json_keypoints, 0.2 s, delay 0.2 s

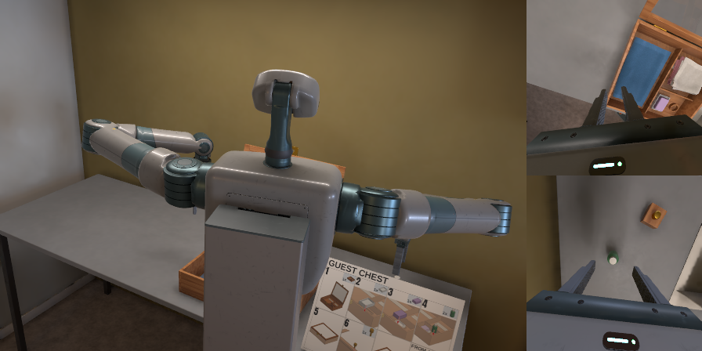R 602 -388 127, -1 0 -100, -97 24 1, 88. L 497 353 272, 0 0 -100, 26 -97 0, 34. Base. Camera -937 -180 1064, 90 19 -39, 23 -97 6
{"right": {"points": [602.7, -387.7, 247.5, 654.5, -401.3, 127.2, 549.3, -374.8, 127.8]}, "left": {"points": [497.7, 353.3, 392.4, 504.0, 327.1, 272.4, 490.2, 379.1, 272.4]}, "base": [0.0, 0.0, 0.000]}

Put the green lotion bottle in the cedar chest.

{"right": {"points": [604.5, -392.5, 231.7, 657.3, -406.8, 111.9, 552.1, -380.3, 111.4]}, "left": {"points": [497.6, 353.7, 392.3, 504.0, 327.3, 272.4, 490.2, 379.3, 272.3]}, "base": [0.0, -0.1, 0.000]}
